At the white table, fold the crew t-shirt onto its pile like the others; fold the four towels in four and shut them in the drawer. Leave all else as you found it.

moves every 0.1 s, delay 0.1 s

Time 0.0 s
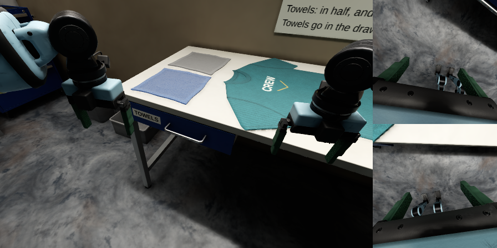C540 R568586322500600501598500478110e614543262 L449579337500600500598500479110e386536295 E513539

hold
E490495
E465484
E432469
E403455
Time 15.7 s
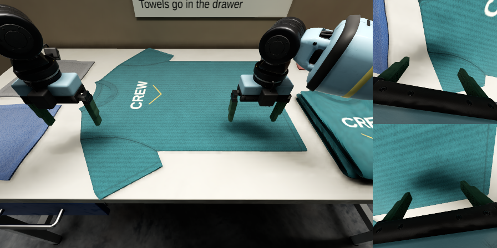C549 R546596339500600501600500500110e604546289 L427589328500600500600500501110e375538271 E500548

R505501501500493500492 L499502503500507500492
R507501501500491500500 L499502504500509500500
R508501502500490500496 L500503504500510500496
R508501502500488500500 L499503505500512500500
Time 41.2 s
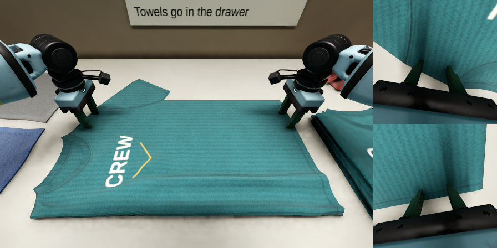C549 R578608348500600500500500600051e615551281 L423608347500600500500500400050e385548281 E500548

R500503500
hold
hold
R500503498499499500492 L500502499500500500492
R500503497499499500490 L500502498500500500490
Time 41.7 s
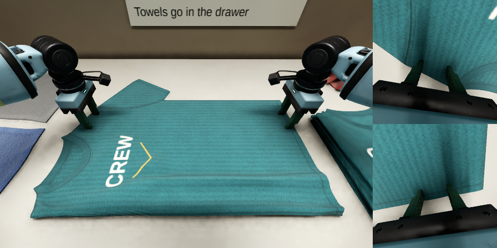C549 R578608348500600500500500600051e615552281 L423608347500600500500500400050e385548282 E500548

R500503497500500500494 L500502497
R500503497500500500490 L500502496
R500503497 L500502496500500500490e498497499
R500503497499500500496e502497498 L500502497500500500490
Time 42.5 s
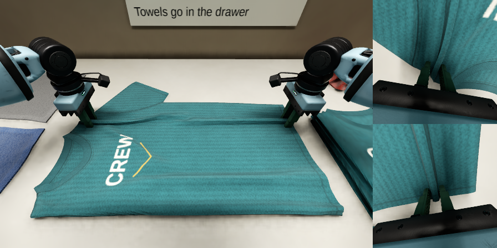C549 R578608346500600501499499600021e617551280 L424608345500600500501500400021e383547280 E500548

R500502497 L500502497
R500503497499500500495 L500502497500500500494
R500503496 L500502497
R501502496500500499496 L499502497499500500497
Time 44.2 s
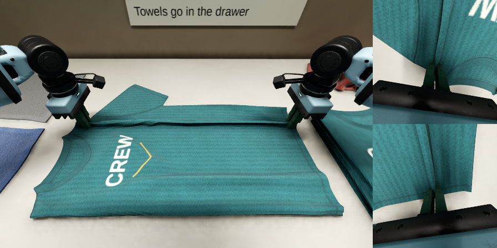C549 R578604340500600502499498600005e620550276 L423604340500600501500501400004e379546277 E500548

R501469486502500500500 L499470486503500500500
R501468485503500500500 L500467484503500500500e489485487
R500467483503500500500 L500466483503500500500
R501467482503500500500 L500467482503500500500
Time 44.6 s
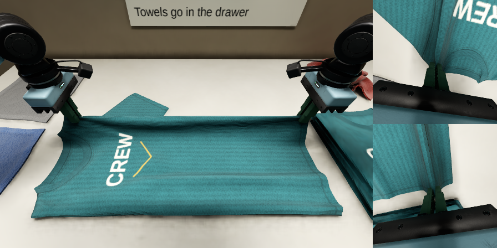C549 R579591334500600506499494600005e625546272 L423591334500600506500506400003e375542272 E500548

R501470481503500500495 L499470481503500500500
R500472481503500500500 L500471482503500500500
R500473480503500500500 L500474480503500500500
R500475478503500500500 L500475478503500500500
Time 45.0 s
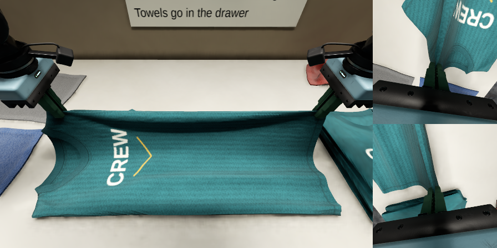C549 R579579326500599511499489599004e629542266 L423579325500599511500511401003e370538266 E500548

R500475475503500500500 L499476475503500500500
R501475472504500500500 L499475472504500500500e490490481
R501475469504500500500e511491479 L500475469504500500500
R500476468504500500500 L500475468504500500500
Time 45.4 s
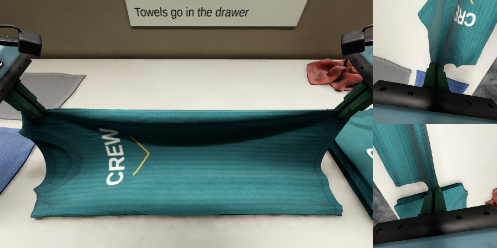C549 R579567314500599517500483599004e633538259 L423567314500598517500517402003e366533259 E500548

R500475468504500500500 L500476468504500500500
R500478468504500500500 L500478468504500500500
R501479470504500500500 L500479469503500500500
R501481471503500500500 L500481471503500500500
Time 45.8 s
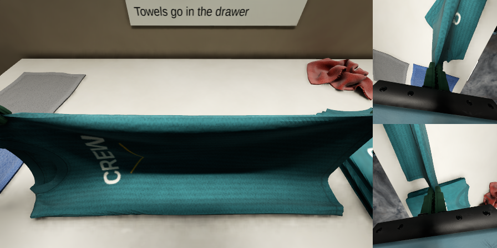C549 R579557300500597524500476597004e637535251 L423557300500597524500524403003e362531250 E500548

R500483474503500500500 L500483475503500500500
R500485478503500500500 L499485478503500500500
R500488483 L500488482502500500500
R500491487501500500500 L500492487502500500500
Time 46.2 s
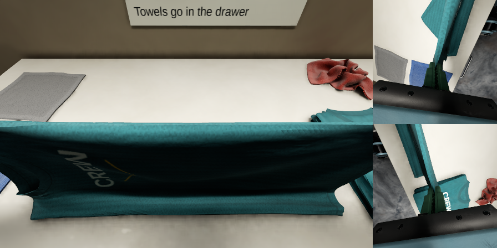C549 R579550290500596528500472596004e640533245 L423550289500596528500528404003e360530245 E500548

R500495493 L500496494
L500498498
hold
hold
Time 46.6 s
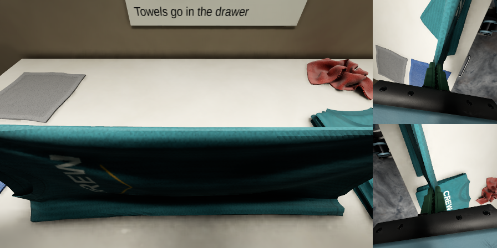C549 R579548287500596529500471596004e640533243 L423548286500596529500529404003e360529243 E500548

hold
hold
hold
R500505504 L500505504499500500500
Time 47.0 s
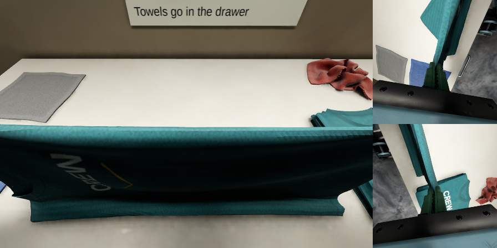C549 R579548287500596529500471596004e640533244 L423548286500596529500529404003e360529243 E500548

R500510509499500500500 L500510509
R500513512498500500500 L500513513498500501500e500501503
R500515514498500500500e500503503 L499516514498500501500
R501518516498500500500e499502503 L500518516498500500500
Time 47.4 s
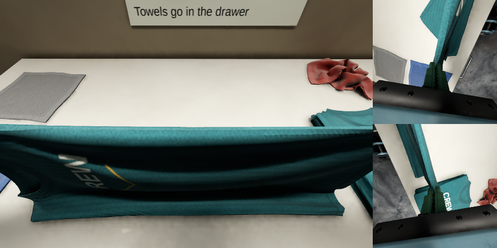C549 R579552291500596527500473596004e640534245 L423552290500596527500527404003e360530244 E500548

R500520518498500500500 L500520517498500500500
R500521519497500500500 L500520519497500500500
R500520519497500500500 L500520519497500500500
R500520519497500500500 L500520519497500500500
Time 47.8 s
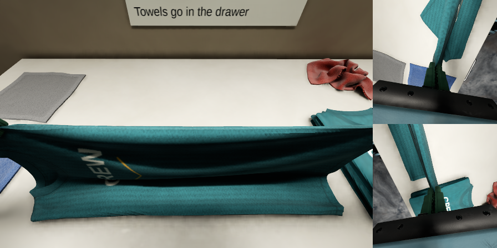C549 R579561299500598522500478598004e639535247 L423561298500597522500522403003e361532248 E500548

R500519518497500500500 L500520518497500500500
R500519517497500500500 L500519517497500500500
R500519517497500500500 L500518517497500500500
R500518517496500500500 L500518517496500500500
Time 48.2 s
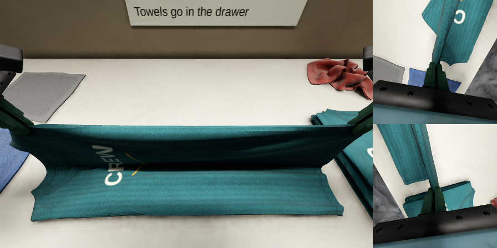C549 R579570307500598517500483598004e637538252 L423570306500598517500517402003e362534253 E500548

R500518517496500500500 L500518517496500500500
R500518517496500500500 L500518518496500500500
R500518518495500500500 L500518517495500500500
R500519518495500499500 L500518517495500500500e508502513
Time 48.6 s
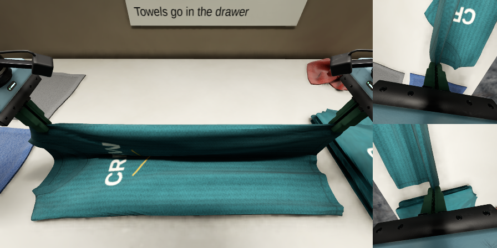C549 R579577314500599511500489599004e635540258 L423578314500599511500511401003e365537258 E500548

R500518518495500499500e490502516 L500518518495500500500
R500518517494500500500e490502515 L500518518494500500500
R500518518494500500500e489502516 L500518518494500500500
R500519518494500500500e489505515 L500518518494500500500
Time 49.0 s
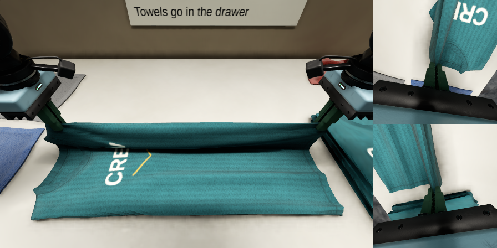C549 R579585322500600501500499600004e630542265 L423585321500600502500502400003e369538265 E500548

R500518518494500500500 L500519518493500501500
R500519519493500500500 L500519519493500500500
R500520519492500500500 L500519519492500500500
R499517518492500500500 L500517518492500500500
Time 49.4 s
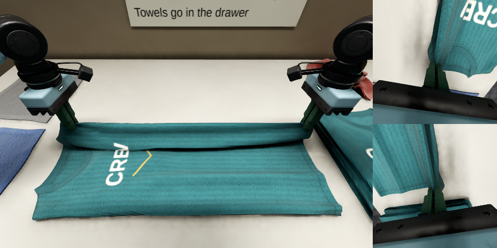C549 R579595331500600491499509600004e624545272 L423594330500600491500491400003e375541273 E500548

R499515516493500500500 L500515516493500501500
R500513514493500500500 L500513515493500500500
R500511514493500500500 L500511514493500500500
R500510513493500499500 L500510513493500500500
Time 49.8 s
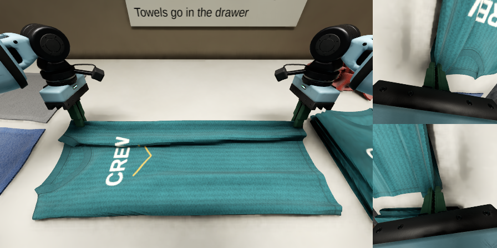C549 R579601337500598480499520598004e616548280 L423601337500598479500479402003e384544281 E500548

R500509513493500499500 L500509513494500501500
R500508512494500500500 L500508512494500501500
R500508511495500500500 L500508510494500500500
R500506508495500500500 L500506508495500500500
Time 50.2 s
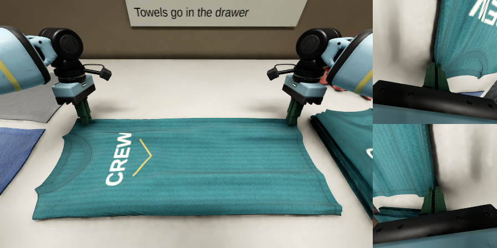C549 R579604343500595470500530595004e607550287 L423605342500595470500470405003e393547287 E500548

R500504505 L500504506497500500500
R500502503499500500500
hold
hold
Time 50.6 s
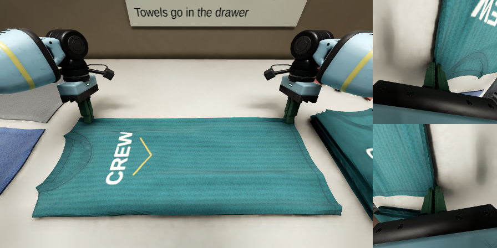C549 R579606345500594466500534594004e601551290 L423606344500594466500466406003e398549290 E500548

hold
R500500500499500500500 L500500500499500500500
R500500500499500500510 L500500500499500500510
R500500500500500500508 L500500501500500500509
R500499501500500500520 L499499501500500500521
